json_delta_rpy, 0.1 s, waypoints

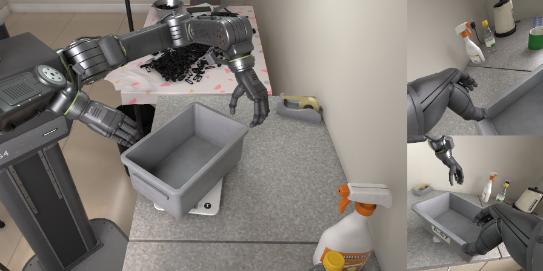R 259 187 205, -9 47 -88, 95 30 7, 50, tips 13 8 105, 18 70 106, 3 71 105, -10 72 102, -23 73 91. L 422 422 204, -7 -22 -97, -99 -7 9, 51, tips 13 -8 104, 17 -71 106, 3 -71 105, -10 -71 102, -23 -73 91. Camera 834 -103 737, -54 51 -67, 69 72 -1

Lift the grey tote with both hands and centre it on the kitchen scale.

{"right": {"position": {"x": 0.1, "y": -1.6, "z": 1.8}, "rotation": {"roll": -0.1, "pitch": 0.4, "yaw": 0.8}, "grip": 0.61, "thumb": {"thumb_x": 0.1, "thumb_y": 0.1, "thumb_z": 0.0}, "index": {"index_x": 0.0, "index_y": 0.2, "index_z": 0.0}, "middle": {"middle_x": 0.4, "middle_y": -0.4, "middle_z": 0.0}, "little": {"little_x": 0.1, "little_y": 0.1, "little_z": 0.0}}, "left": {"position": {"x": 0.6, "y": 0.8, "z": 0.2}, "rotation": {"roll": 0.4, "pitch": 0.0, "yaw": 0.8}, "thumb": {"thumb_x": 0.1, "thumb_y": -0.1, "thumb_z": 0.0}, "index": {"index_x": 0.0, "index_y": -0.2, "index_z": 0.0}, "middle": {"middle_x": 0.0, "middle_y": 0.8, "middle_z": 0.1}, "ring": {"ring_x": 0.0, "ring_y": -0.7, "ring_z": 0.1}, "little": {"little_x": -0.1, "little_y": 0.8, "little_z": 0.8}}}
